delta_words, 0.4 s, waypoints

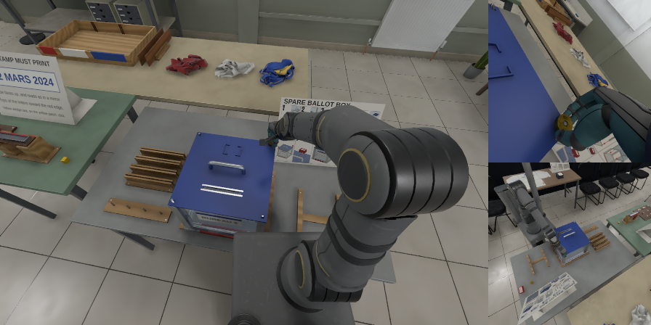R 100 558 463, -1 100 0, -14 0 99, 20, tips 12 23 104, 17 56 105, 3 54 104. Base. Head 0 56. Camera 819, 0 83 56, 100 0 0

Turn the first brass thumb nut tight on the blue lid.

R left 2 up 1 cw 21 close 15t504525490i500483494m501493498 B500500500 E496500
